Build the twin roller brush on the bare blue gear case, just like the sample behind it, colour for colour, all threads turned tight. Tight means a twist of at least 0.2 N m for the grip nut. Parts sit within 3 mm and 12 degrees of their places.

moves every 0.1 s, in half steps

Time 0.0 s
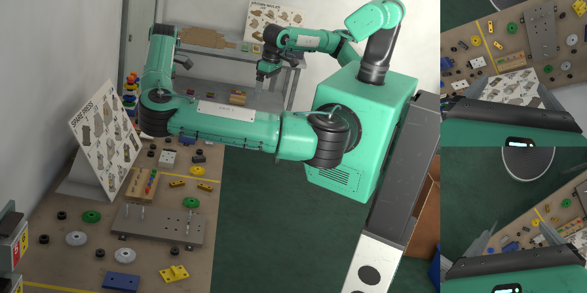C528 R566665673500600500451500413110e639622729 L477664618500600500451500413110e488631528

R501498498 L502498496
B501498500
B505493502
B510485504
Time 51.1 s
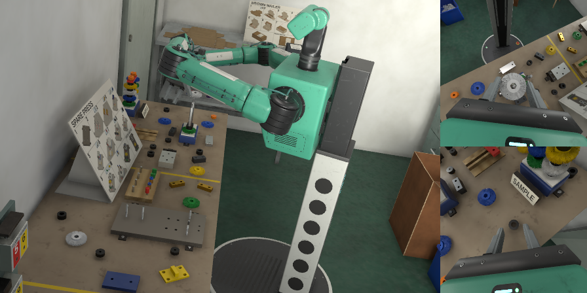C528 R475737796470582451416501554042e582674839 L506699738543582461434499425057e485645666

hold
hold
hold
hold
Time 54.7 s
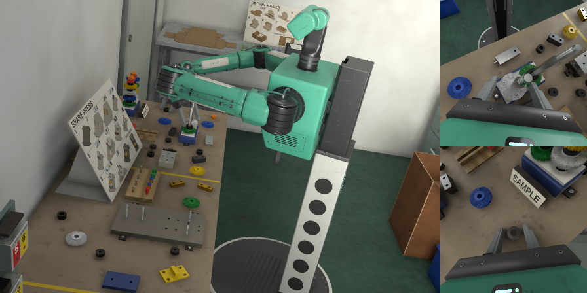C528 R472746791470582451416500554042e578678836 L505731737543582462433500425073e484663667

L504498497e499536497
Le499554493
Le502558496
L498496499e505558503
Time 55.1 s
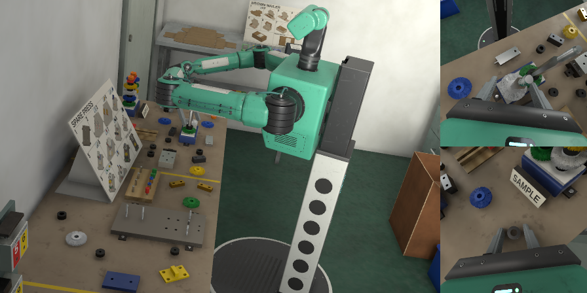C528 R472746791470582452416500554042e578678836 L506731737543582462433501425073e484672665

L486486511e510538516
L474476525500498500500e513510531
R501498498 L478472531499488502500
L490476533499478502500
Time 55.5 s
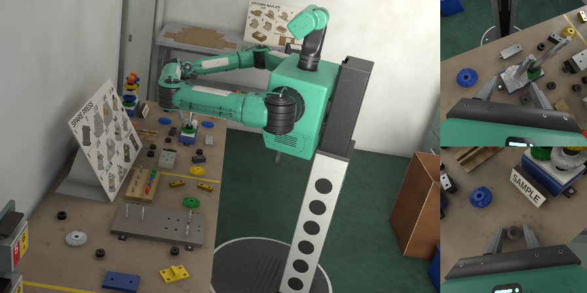C528 R472746791470582451416500554042e578678836 L501727743545582464438500421073e486676669

L496476534500470500500
L501476538500466500500
L502476541500464500500
L501476543502462501500
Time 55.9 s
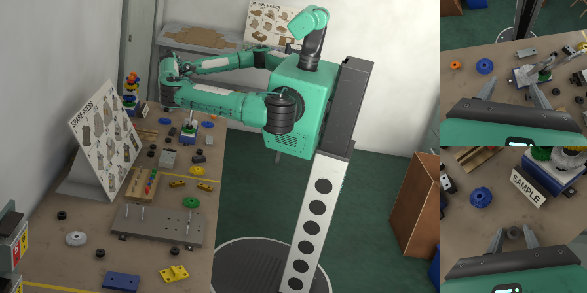C528 R472746791470582451416500554042e578678836 L501722752553582477461500408073e487674672

L500476540502462501500
L500476540500462500500
L502478541500462500500
L499478542502462501500
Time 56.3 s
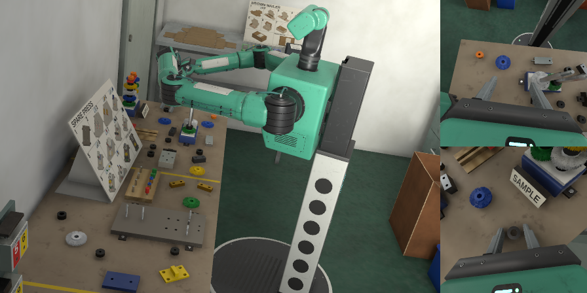C528 R472746791470582451416500554042e578678836 L501717762557582493489499401073e488673674

L497476541502462501500
L497474541500462500500
L499476542500462500500
L499476542502462501500
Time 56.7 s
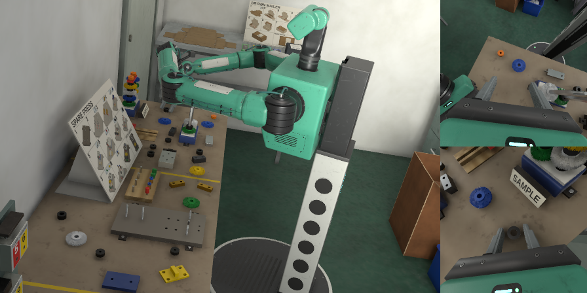C528 R472746791470582451416500554042e578678836 L500712772556582510518499402073e488671675

L497476541502462501500
L496476538500462500500
L499478538500462500500
L501482534502464501500
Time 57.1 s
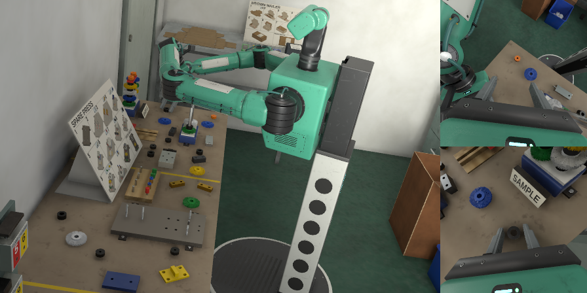C528 R472746791470582451416500554042e578678836 L499708781551582525545499411073e488669675

L503488526502464501500
L506494519502462501500e491490482
L512502508500462500500
L515506501500462500500
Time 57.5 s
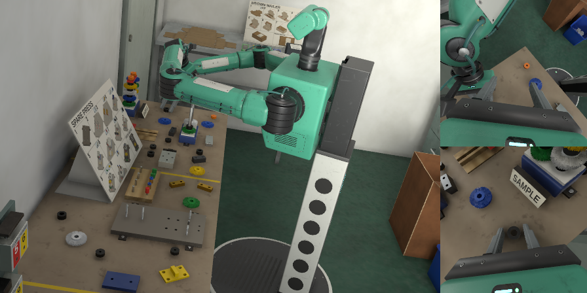C528 R472746791470582451416500554042e578678836 L501708785542582539568499427073e486666671

L520514492502462501500
L525520486502462501500
L526524479501462498500
L527526478500462500500
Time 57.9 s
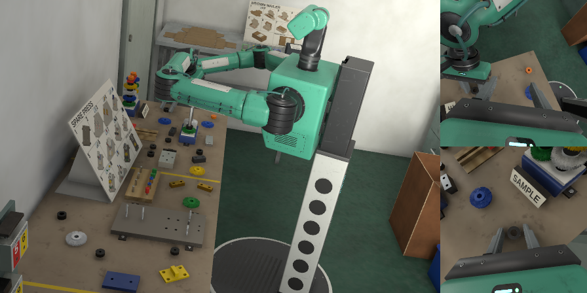C528 R472746791470582451416500554042e578678836 L506713782529582550587500450073e482665663

L527528478500462500500
L527526478500462500500
L528528476500462500500
L528528476500462500500
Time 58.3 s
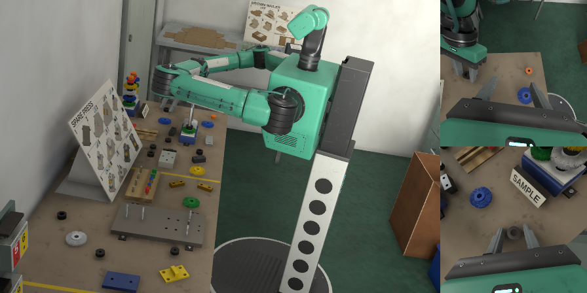C528 R472746791470582451416500554042e578678836 L512719777513582556597500477073e481659658

L526526475500462500500
L526526475500462500500
L528528476501462498500
L526528475501462498500
